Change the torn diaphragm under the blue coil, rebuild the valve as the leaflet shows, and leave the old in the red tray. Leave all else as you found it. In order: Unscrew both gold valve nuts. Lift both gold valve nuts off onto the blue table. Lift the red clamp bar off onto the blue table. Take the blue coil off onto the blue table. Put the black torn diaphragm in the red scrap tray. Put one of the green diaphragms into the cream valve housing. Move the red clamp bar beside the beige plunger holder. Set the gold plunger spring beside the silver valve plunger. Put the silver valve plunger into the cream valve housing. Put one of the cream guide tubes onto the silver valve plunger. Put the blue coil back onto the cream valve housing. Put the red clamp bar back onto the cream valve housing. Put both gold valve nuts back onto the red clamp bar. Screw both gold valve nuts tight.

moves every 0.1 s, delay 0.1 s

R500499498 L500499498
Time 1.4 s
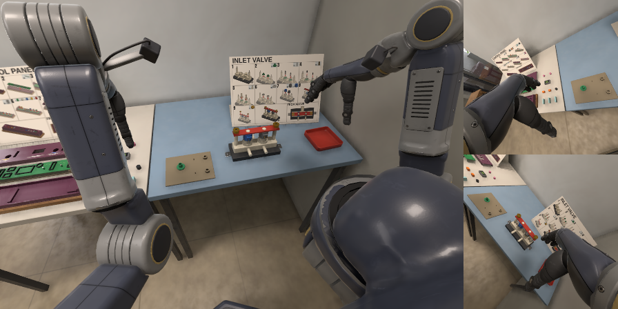C546 R560571355500600500447500585096t515488623i521606624m504606625r487607622l472604602e594586302 L438569335500600500553500415096t515512623i521394624m504394625r487393622l472396602e459585278 E467546

hold
Li501500500r500511501l500502501
Li502500500m501500500r500542494l502524507
Lm502500500r502564467l506554496
Li502500500r503553447l507562468
Lr502525453l504539454
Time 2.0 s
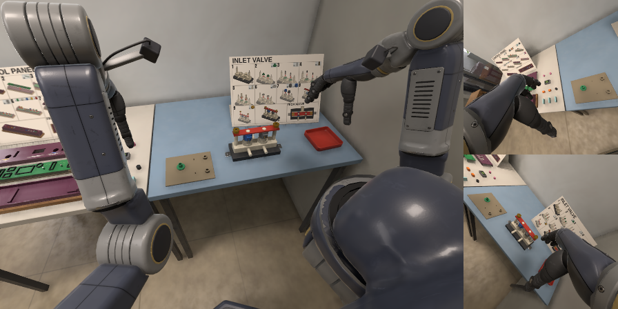C546 R560571355500600500447500585096t515488623i521606624m504606625r487607622l472604602e594586302 L438569335500600500553500415096t515512623i523395624m505394625r488448604l476435606e459585278 E467546

Lr501504475l502513464
hold
Lr500500498
Lr500500498l501500498
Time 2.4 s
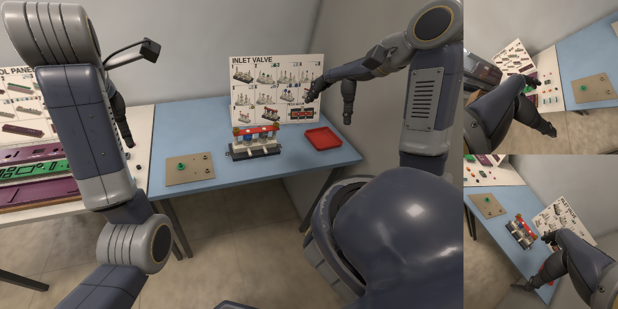C546 R560571355500600500447500585096t515488623i521606624m504606625r487607622l472604602e594586302 L438569335500600500553500415096t515512623i524395624m506394625r490460567l479461563e459585278 E467546

Ri501500500r500489501l500498501
Ri502500500m501500500r500458494l502476507 Ll500500498
Rm502500500r502436467l506446496 Ll500500498
Rr503447447l507438468
Ri501500500r502475452l504461454
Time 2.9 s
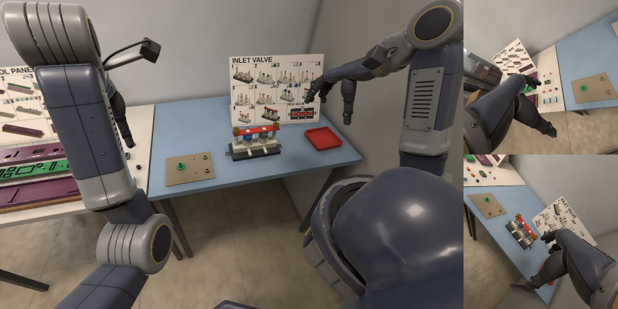C546 R560571355500600500447500585096t515488623i523606624m506606625r489543592l477552599e594586302 L438569335500600500553500415096t515512623i524395624m506394625r490460566l479461561e459585278 E467546

Rl501488464 Ll500500499
Rl501500483
Rl501500495
R499498499r500500499l501499497 L499498499
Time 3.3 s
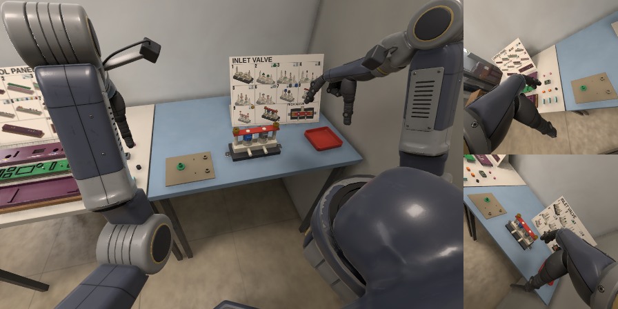C546 R560571355500600500447500585096t515488623i524605624m506606625r490540567l478539562e594586302 L438569335500600500553500415096t515512623i524395624m506394625r490460566l478461560e459585278 E467546

R499494499l500500498e500495500 L499495499e500495500
R500489498e500491500 L500490498e500491500
R500485498e499487500 L500485498e500486500
R500481498e499483500 L500481498e500482500
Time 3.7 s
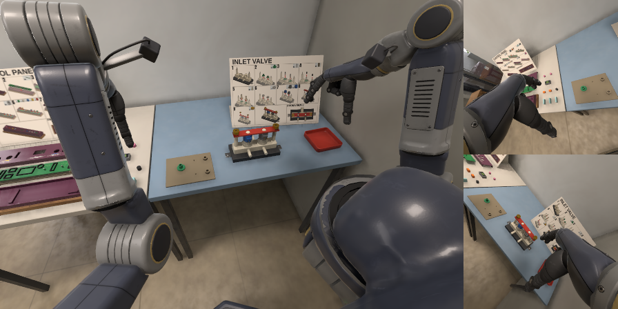C546 R560571355500600500447500585096t515488623i524605624m506606625r490540566l478539560e594585302 L438569335500600500553500415096t515512623i524395624m506394625r490460566l478461560e459584278 E467546

R500477498e500478501 L499477498e500478500
R499474498e500475502 L499474498e500475501
R499474499e500476502 L500475499e500475501
R500476499e500478501 L500477499e500477501
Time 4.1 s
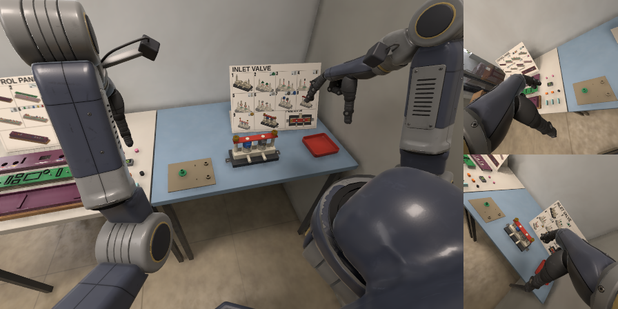C546 R560570355500600500447500585096t515488623i524605624m506606625r490540566l478539560e594584303 L438567335500600500553500415096t515512623i524395624m506394625r490460566l478461560e458583278 E467546

R500480498e500481500 L500480498e500480500
R500480498e500481500 L500480498e500481500
R500480498e500481500 L500481498e500481500
R499479498e500480500 L499479498e500480500
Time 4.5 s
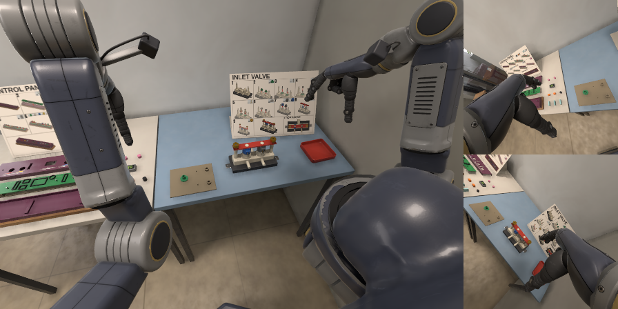C546 R560569355500600500447500585096t515488623i524605624m506606625r490540566l478539560e594585303 L438567335500600500553500415096t515512623i524395624m506394625r490460566l478461560e458584278 E467546

R499480498e500481500 L499480498e500480500
R500481498e499482500 L499481498e501481500
R500481499e499482500 L500481498e501482499
R500479499e500480500 L500479498e500480500
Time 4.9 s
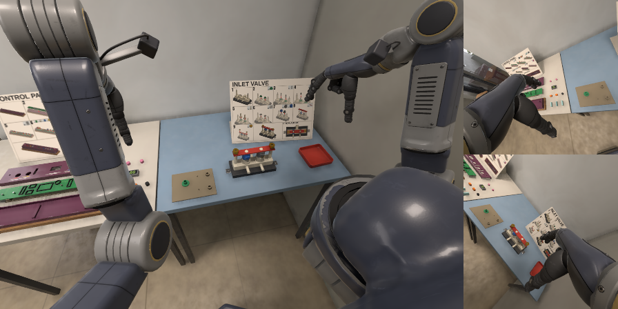C546 R560570355500600500447500585096t515488623i524605624m506606625r490540566l478539560e594584303 L438567335500600500553500415096t515512623i524395624m506394625r490460566l478461560e459583278 E467546

R499479498e500480500 L500480498e500480500
R499479498e500480500 L499479498e500480500
R500478498e499480501 L500479498e500479500
R500478498e499480500 L500479499e500479500
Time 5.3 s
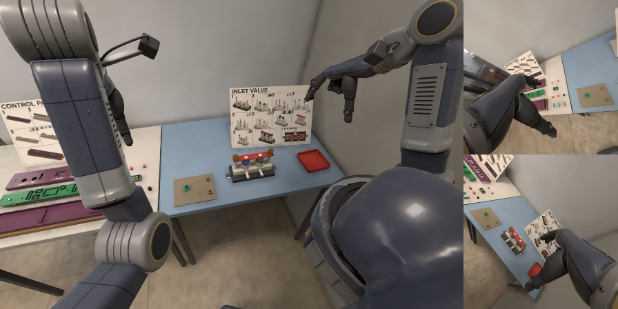C546 R560570355500600500447500585096t515488623i524605624m506606625r490540566l478539560e594583303 L438567335500600500553500415096t515512623i524395624m506394625r490460566l478461560e458583278 E467546

R499478498e500479500 L500478499e500478500
R500478498e500479500 L499477498e500478500
R500478498e500479500 L499478498e500479500
R500478498e500480500 L499479498e500479500
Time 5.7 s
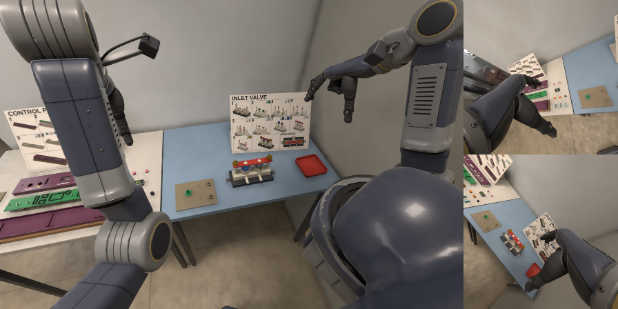C546 R560570355500600500447500585096t515488623i524605624m506606625r490540566l478539560e594584302 L438567335500600500553500415096t515512623i524395624m506394625r490460566l478461560e458583278 E467546

R499478498e500480500 L500479498e500479500
R499479498e499480500 L500479498e501480500
R499482498e499483499 L500482498e501482499
R500486498e499486498 L500486498e501486498
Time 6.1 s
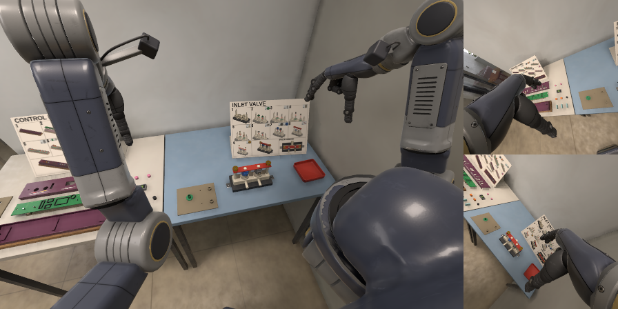C546 R560570355500600500447500585096t515488623i524605624m506606625r490540566l478539560e594584302 L438568335500600500553500415096t515512623i524395624m506394625r490460566l478461560e459583278 E467546

R500491498e499491498 L499491498e500491499
L499496498
hold
R499498499
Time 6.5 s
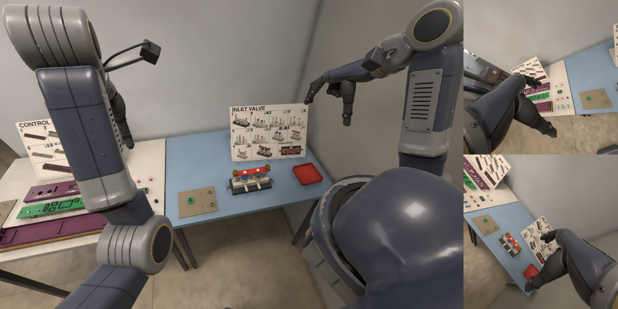C546 R560572355500600500447500585096t515488623i524605624m506606625r490540566l478539560e594587302 L438570335500600500553500415096t515512623i524395624m506394625r490460566l478461560e458586278 E467546

hold
hold
hold
L499501497500501500500
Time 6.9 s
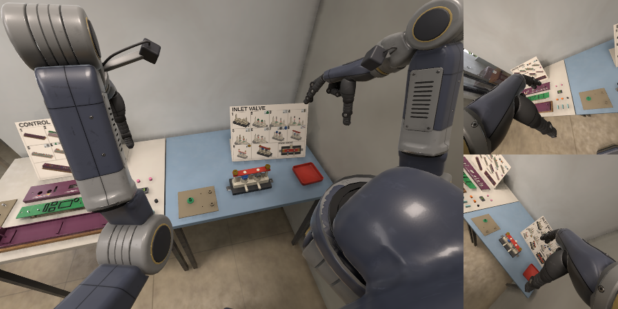C546 R560571355500600500447500585096t515488623i524605624m506606625r490540566l478539560e594586302 L438569335500600500553500415096t515512623i524395624m506394625r490460566l478461560e459585278 E467546

L495506497499502500500
R500499498 L489514497498505501500
L484523495496508502500e483517495
L479531492495511502500e477523492
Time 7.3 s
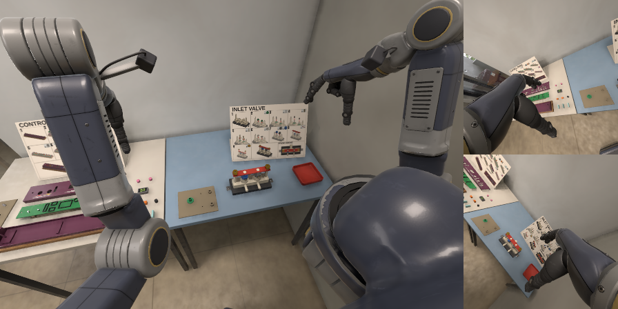C546 R560571355500600500447500585096t515488623i524605624m506606625r490540566l478539560e594586302 L434576334498600496547497412096t515512623i524395624m506394625r490460566l478461560e454590276 E467546

L475538489494513501500e474528488
L472543484494515501500e473531483
L471547479494517501500e472534477
L472549474494519500500e472535472
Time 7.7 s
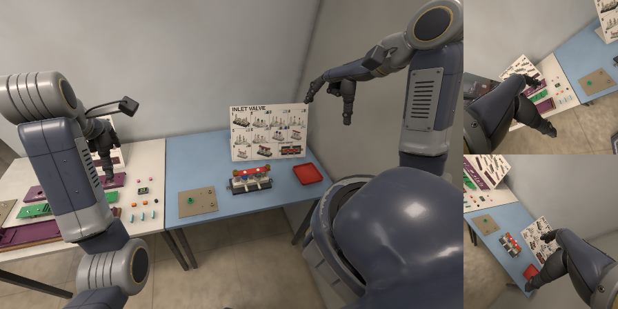C546 R560571355500600500447500585096t515488623i524605624m506606625r490540566l478539560e594586302 L422594328494599488526490404096t515512623i524395624m506394625r490460566l478461560e443604269 E467546

L473550469495520499500e474535467
L476549464497520498500e478534462
L481546460498520497500e483532458
L487542459500520496500e488529457
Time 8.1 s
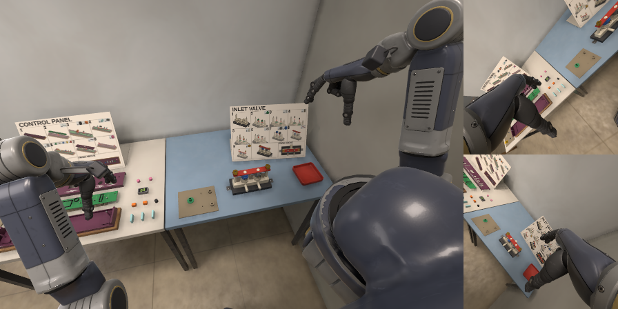C546 R561571355500600500447500585096t515488623i524605624m506606625r490540566l478539560e594586302 L412616314492598484495484401096t515512623i524395624m506394625r490460566l478461560e433619252 E467546

L492537459502519495500e493525457
L497531461503517495500e498521459
L501525464504515495500e503517462
L504520468505514496500e506513467
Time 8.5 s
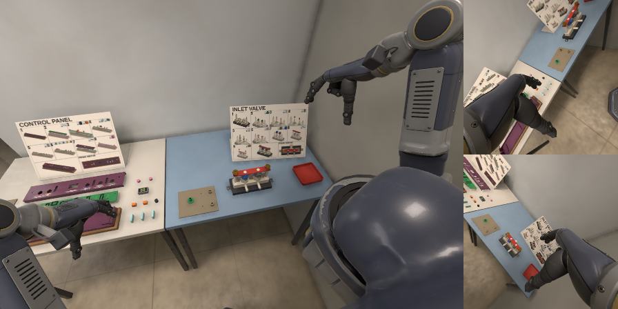C546 R561571355500600500447500585096t515488623i524605624m506606625r490540566l478539560e594586302 L410630298495599491468490406096t515512623i524395624m506394625r490460566l478461560e432629234 E467546

L506515473505511496500e508510472
L506511478505508496500e508507478
L505507484504506497500e506505484
L503504489503504499500
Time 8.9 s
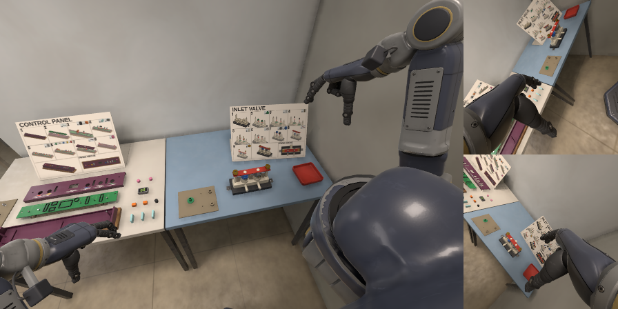C546 R561571355500600500447500585096t515488623i524605624m506606625r490540566l478539560e594586302 L413636289499600499455499411096t515512623i524395624m506394625r490460566l478461560e435633223 E467546

hold
L500500498
hold
hold
hold
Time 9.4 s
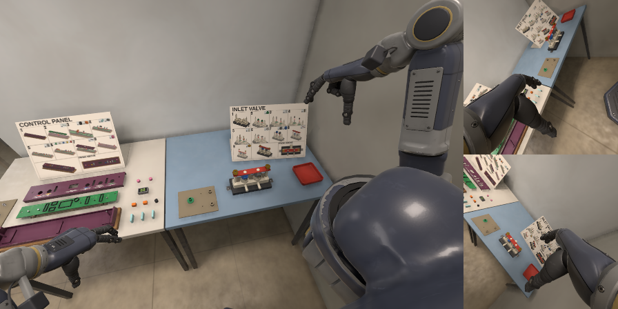C546 R561571355500600500447500585096t515488623i524605624m506606625r490540566l478539560e594586302 L413636288500600500454500411096t515512623i524395624m506394625r490460566l478461560e436633222 E467546

hold
L499499497
hold
L500499497
hold
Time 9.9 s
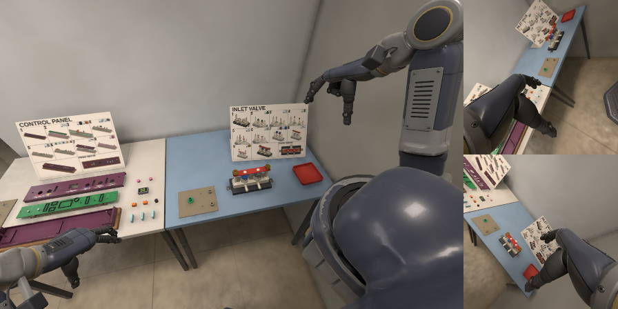C546 R561571355500600500447500585096t515488623i524605624m506606625r490540566l478539560e594586302 L413636287500600500454500411096t515512623i524395624m506394625r490460566l478461560e436633222 E467546

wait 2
R498499499
R495501501
R490504504501500501500e492507507
R485507507501500502500e487512510
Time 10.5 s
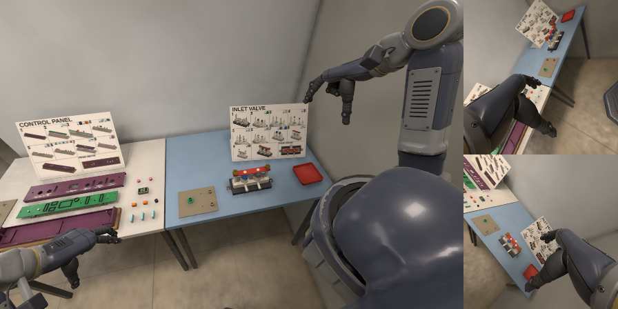C546 R559572356500600500447500585096t515488623i524605624m506606625r490540566l478539560e593588304 L413636287500600500454500411096t515512623i524395624m506394625r490460566l478461560e436633222 E467546

R480509510501501503500e483514512
R475511512501501504500e479517514 L499500499
R470513512502501504500e474520515
R465515512501501504500e469522515
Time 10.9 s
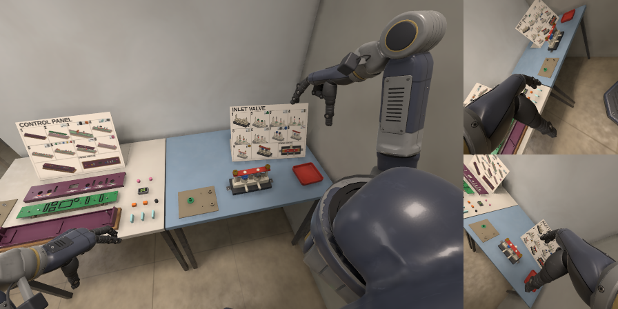C546 R550577362495600501448496585096t515488623i524605624m506606625r490540566l478539560e584595310 L413636287499600500454500411096t515512623i524395624m506394625r490460566l478461560e436633222 E467546

R460518512501501504500e465523513
R455521510500501505500e461526510
R452523507500502505500e458527507
R449524503499502505500e456527502
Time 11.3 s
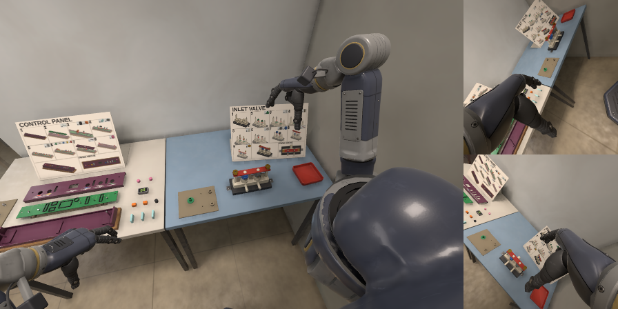C546 R531585368488599502449492586096t515488623i524605624m506606625r490540566l478539560e567606314 L413636287499600500454500411096t515512623i524395624m506394625r490460566l478461560e436633222 E467546

R447526498499502505500e454527496
R447528493498503504500e454527490
R448530488498503503500e455526485
R450531483497503501500e458525479
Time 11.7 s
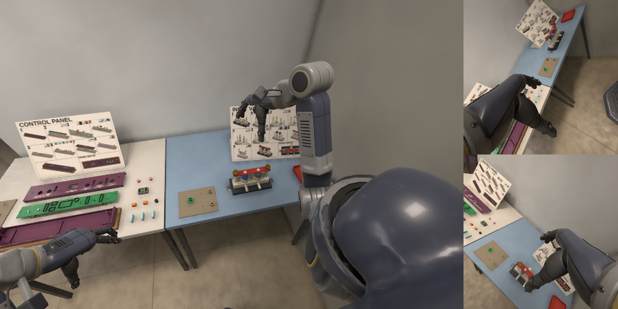C546 R508598367481598500454491588096t515488623i524605624m506606625r490540566l478539560e547618311 L413636287499600500454500411096t515512623i524395624m506394625r490460566l478461560e436633222 E467546

R454532478497503500500e462523474
R458532474497503499500e468521469
R463531471498503498500e474519466
R469530468498502497500e480517465
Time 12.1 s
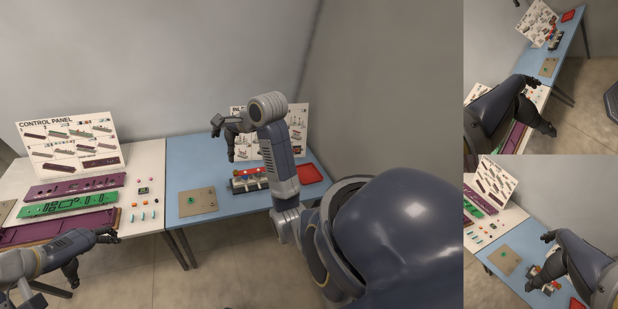C546 R488612358481598496458496590096t515488623i524605624m506606625r490540566l478539560e533627298 L413636287500600500454500411096t515512623i524395624m506394625r490460566l478461560e437633222 E467546

R475529467499502497500e486514465
R481527468499502496500e491512465
R486524469500502495500e496509467
R490521470501501495500e501507470
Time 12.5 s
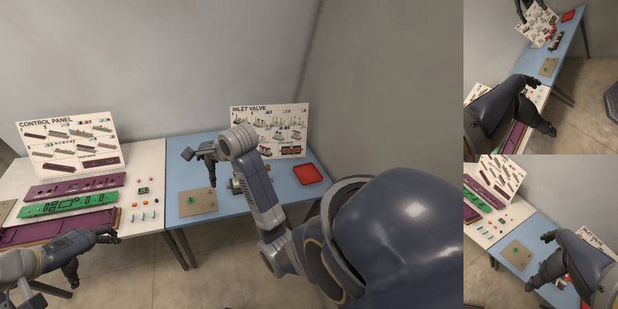C546 R478625344487599494461500592096t515488623i524605624m506606625r490540566l478539560e529633282 L413636287500600500454500411096t515512623i524395624m506394625r490460566l478461560e436633222 E467546

R495519473501501495500e504506474
R498516476502501495500e506504477
R500513479502500495500e507503481
R502510483502500496500e507502485
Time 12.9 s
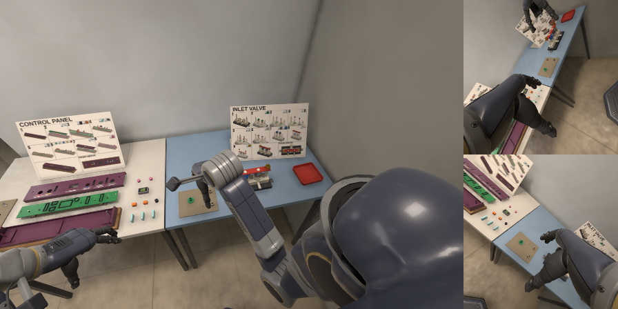C546 R476633332496600497462501592096t515488623i524605624m506606625r490540566l478539560e531635272 L413636287500600500454500411096t515512623i524395624m506394625r490460566l478461560e436633222 E467546

R502507486502500497500e506501488
R502505489502500497500
R502503493
R501502496
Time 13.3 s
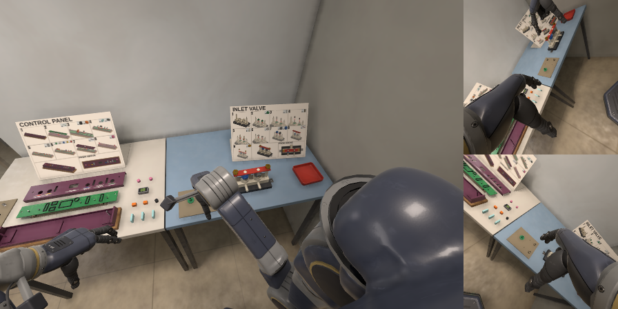C546 R476636328500600500462500593096t515488623i524605624m506606625r490540566l478539560e534635267 L413636287500600500454500411096t515512623i524395624m506394625r490460566l478461560e436633222 E467546

hold
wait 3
R501499499
R502499499
hold
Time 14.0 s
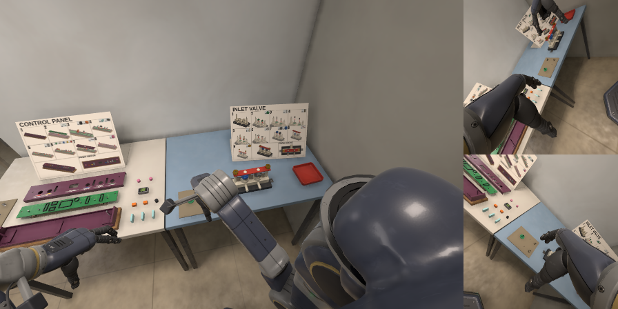C546 R476636328500600500462500593096t515488623i524605624m506606625r490540566l478539560e534635267 L413636287500600500454500411096t515512623i524395624m506394625r490460566l478461560e436633222 E467546

hold
hold
B501499499
B505493494
B511483486
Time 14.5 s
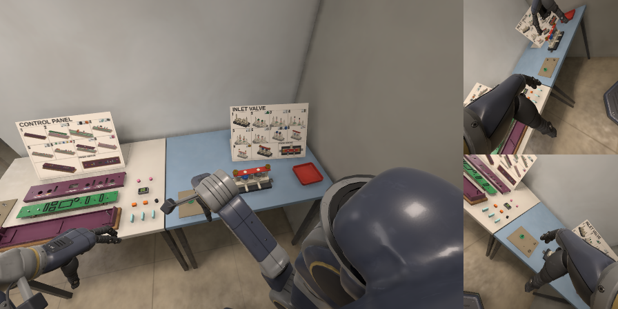C546 R477636328500600500462500593096t515488623i524605624m506606625r490540566l478539560e535635268 L413636288500600500454500411096t515512623i524395624m506394625r490460566l478461560e437633223 E467546

R502500502 B517473479
B522465472
R504501505499500500500 B526457465
B529451460
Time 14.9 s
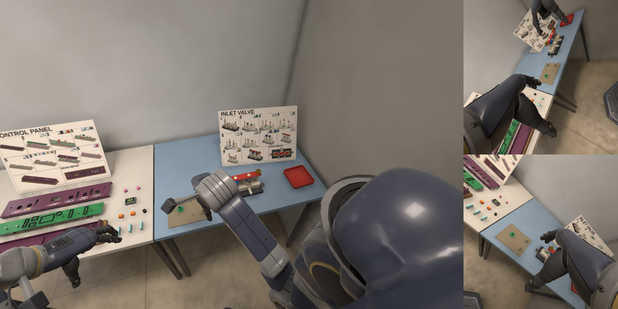C546 R477636329500600500462500593096t515488623i524605624m506606625r490540566l478539560e537635271 L414636288500600500454500411096t515512623i524395624m506394625r490460566l478461560e439633227 E467546

B532447457
B533445456
B533445455
B533446456
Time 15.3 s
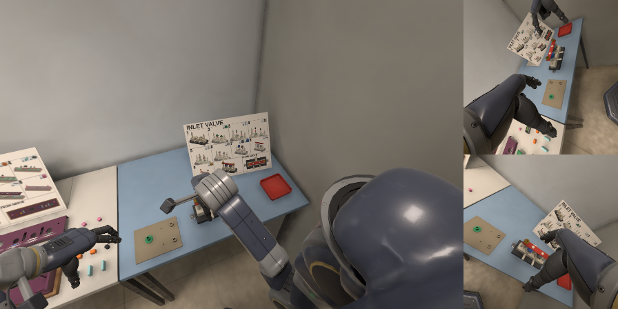C546 R477636328500600500462500593096t515488623i524605624m506606625r490540566l478539560e536635270 L413636287500600500454500411096t515512623i524395624m506394625r490460566l478461560e438633226 E467546

B531449458
B528454463
B524461468
B520468474
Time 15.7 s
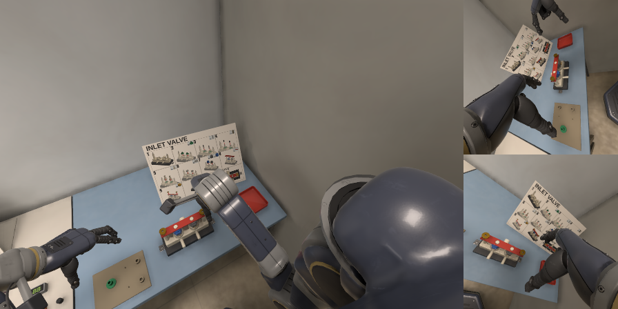C547 R477636327500600499462501592096t515488623i524605624m506606625r490540566l478539560e533635266 L413636287499600500454499411096t515512623i524395624m506394625r490460566l478461560e436633220 E467546

B514477481
B508487489
R498499496
hold
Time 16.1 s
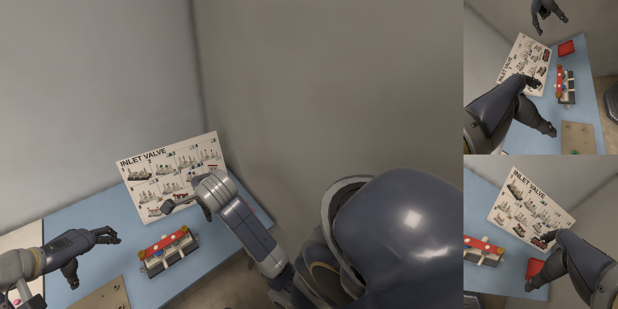C547 R476636327500600499462501592096t515488623i524605624m506606625r490540566l478539560e533635266 L413636286499600500454499411096t515512623i524395624m506394625r490460566l478461560e435633220 E467546

hold
hold
hold
hold
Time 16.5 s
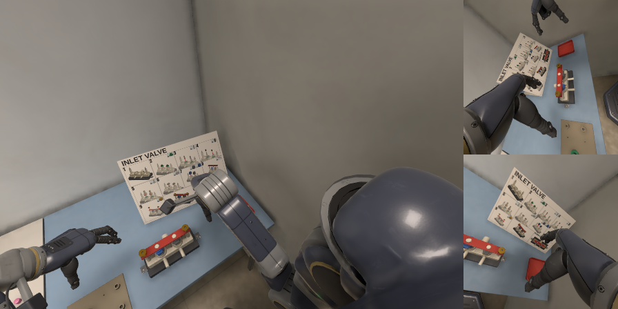C546 R477636328500600500462500592096t515488623i524605624m506606625r490540566l478539560e534635268 L413636288500600500454500411096t515512623i524395624m506394625r490460566l478461560e437633223 E467546

hold
hold
hold
hold
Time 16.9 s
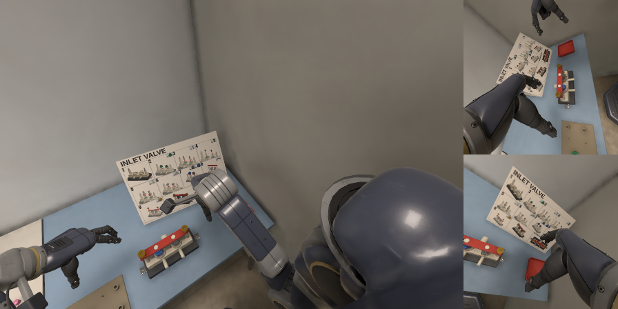C546 R477636328500600500462500593096t515488623i524605624m506606625r490540566l478539560e534635267 L413636287500600500454500411096t515512623i524395624m506394625r490460566l478461560e436633222 E467546

E505503
E526513
E558527
E588541
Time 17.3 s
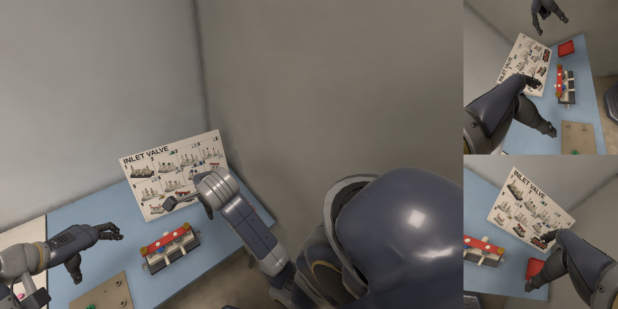C548 R482635329500600500467500595096t515488623i524605624m506606625r490540566l478539560e536634266 L417635292500600500449500414096t515512623i524395624m506394625r490460566l478461560e436632226 E470548

E603549
E599548
E575536
hold
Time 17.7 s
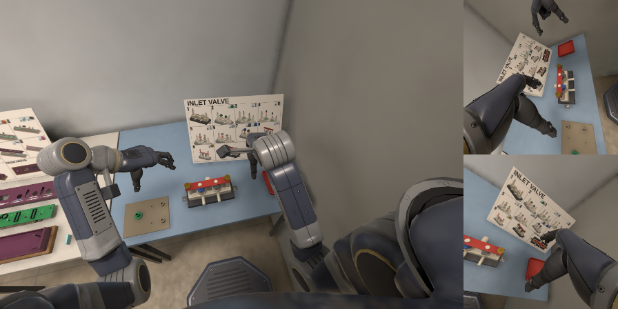C559 R525631329500600500509500600096t515488623i524605624m506606625r490540566l478539560e549630250 L450631323500600500418500442096t515512623i524395624m506394625r490460566l478461560e441628254 E494559

hold
hold
hold
hold
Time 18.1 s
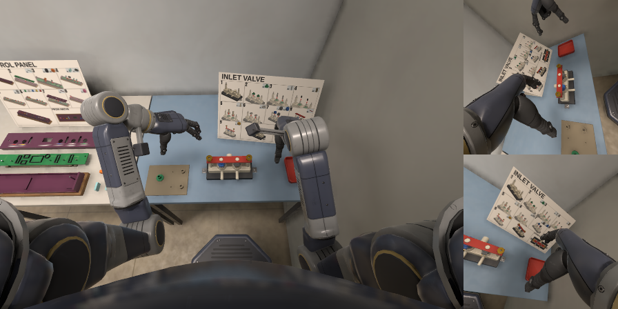C562 R535630327500600500519500598096t515488623i524605624m506606625r490540566l478539560e550629245 L460630328500600500413500451096t515512623i524395624m506394625r490460566l478461560e444627260 E500562

hold
hold
R494508502500497500500t500507501i500489501m500493500 L504505501500504500500t500493501i500510501m500508500
R486517505500494500500t500512501i500485501m500488500 L509512503500509500500t500488501i500515501m500512500
R478526509500491500500t500512501i500486500m500488500 L514518506500513500500t500488501i500514500m500512500
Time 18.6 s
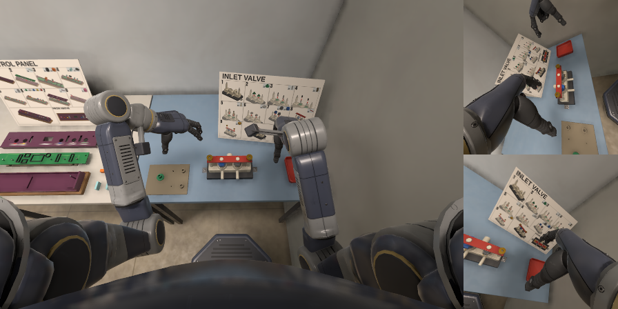C562 R532634328500600499514501599089t515494624i524595626m506600625r490540566l478539560e550629244 L462633329500600500410500456089t515506624i524404626m506401625r490460566l478461560e444627261 E500562

R473532512501488500500t500513500i500489500m500488500 L517522507500516500500t500487500i500511500m500512500
R472537512501486500500t500513500i500488500m500488500 L518524508500517500500t500487500i500512500m500512500
R474539511501486500500t500513500i500487500m500488500 L519524508501517500500t500487500i500513500m500512500
R479542508501486501500t500513500i500488500m500488500 L518525506501518500500t500487500i500512500m500512500
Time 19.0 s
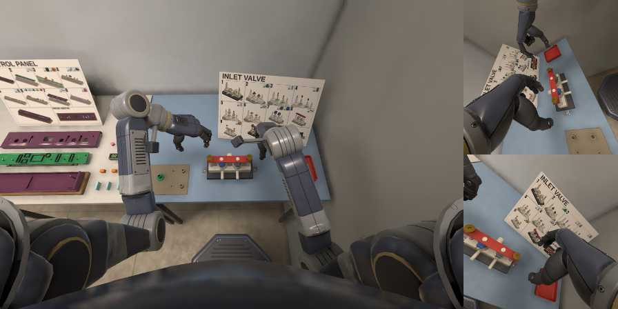C562 R521649334501600500495500600058t515510624i524580625m506585625r490540566l478539560e551629242 L470643332499600500402499480058t515490624i524419625m506415625r490460566l478461560e444626263 E500562

R485542505500487501500t500511500i500495500m500488500 L516525506500518500500t500489500i500505500m500512500
R492535502500490501500t500508500i500496500m500495500 L513526505500518499500t500492500i500505500m500505500
R497526501501493500500t500502500i500498500m500495500 L511527504501517499500t500498500m500505500
R499518500501496500500t500498500i500499500m501500500 L508528503500517500500t500502500i500501500m501500500
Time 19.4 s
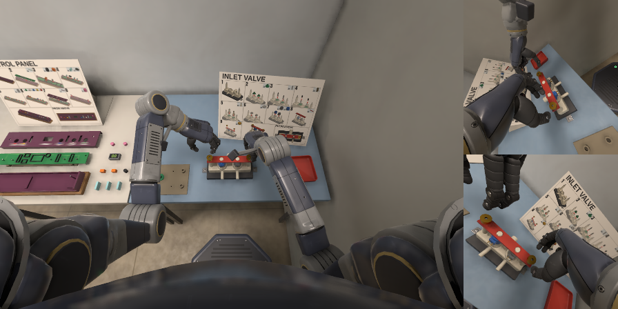C562 R516665336500600499479501598039t515520624i524573625m506575625r490540566l478539560e551629240 L476655335500600500400500508039t515480624i524427625m506425625r490460566l478461560e444625268 E500562

R500513498t500504499i500497499m500496499r500501499l501500499 L506527502500517500500t500496499i500503499m500504499
R500511498t500502500i500499500m500498500r500501500l501500500 L503522500501513500500t500498500i500501500m500501500
R500510499t500507499i500497499m500497499r500500499l500500499 L501517499501509500500t500493499i500503499m500503499r500499499
R500506499t500499500i500501500m500501500r500500501l500500501 L500513499500505500500t501487497i499506499m500506498r500500497l501500497
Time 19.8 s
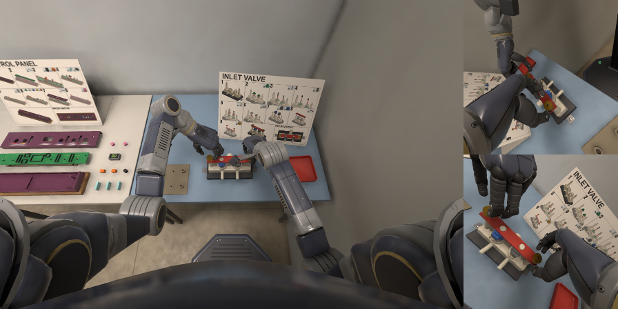C562 R516671336500600500478500598033t515523624i524571625m506572625r490540566l479539559e551629238 L477666335500600500404500529032t515476624i524430625m506428625r490460565l478461560e444623272 E500562

Rt500499500i500501500m500501500 L500511499t500501500i500499500m500500501r500499500l501500500
Rm500501501 L500510499i500497501m500498501r500500501
R500499499500503500500t500502501i500498501m500497501 L500510499500503500500t499506502i500497501m500498501
R500499499500517500500t500504500i500499500m500498500r500500499l500500499 L500506499500517500500t500496500i500502500m500502499
